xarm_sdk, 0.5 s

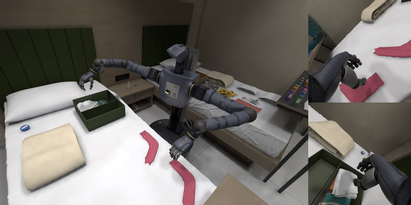R 540 -535 842, 11 -2 -99, 97 -22 11, 32, tips 15 23 124, 21 70 126, 4 70 125, -12 71 122, -27 73 109. L 501 291 703, 8 -4 -100, -91 41 -9, 44, tips 15 -18 124, 21 -76 126, 4 -76 125, -13 -77 122, -27 -79 109. Base. Camera 1055 478 1437, -68 -47 -56, -60 79 7
right.set_servo_cartesian([540.0, -535.0, 842.1, 173.7, 0.0, 77.5])
right.set_gripper_position(286)
right.move_thumb(15.3, 23.0, 124.3)
right.move_index(21.3, 70.4, 125.5)
right.move_middle(4.0, 70.4, 125.0)
right.move_ring(-12.4, 70.7, 121.6)
right.move_little(-27.3, 72.5, 109.4)
left.set_servo_cartesian([501.3, 291.0, 702.7, -174.8, -0.2, -114.0])
left.set_gripper_position(388)
left.move_thumb(14.8, -17.6, 124.4)
left.move_index(21.0, -76.4, 125.5)
left.move_middle(4.2, -76.4, 125.2)
left.move_ring(-12.7, -76.7, 121.6)
left.move_little(-27.2, -79.0, 109.1)
base.move(0.0, 0.0, 0.0)

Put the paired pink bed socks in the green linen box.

right.set_servo_cartesian([539.9, -534.8, 841.9, 173.7, 0.1, 77.4])
right.set_gripper_position(288)
right.move_thumb(15.1, 23.0, 124.2)
right.move_index(21.1, 70.5, 125.1)
right.move_middle(3.9, 70.9, 125.1)
right.move_ring(-12.6, 71.2, 121.6)
right.move_little(-27.0, 72.9, 109.0)
left.set_servo_cartesian([491.7, 291.9, 652.5, -176.9, 0.0, -105.5])
left.set_gripper_position(386)
left.move_thumb(14.9, -17.3, 124.4)
left.move_index(21.0, -76.5, 125.5)
left.move_middle(4.3, -76.4, 125.2)
left.move_ring(-12.7, -76.8, 121.6)
left.move_little(-27.2, -79.2, 109.1)
base.move(0.1, 0.1, 0.0)
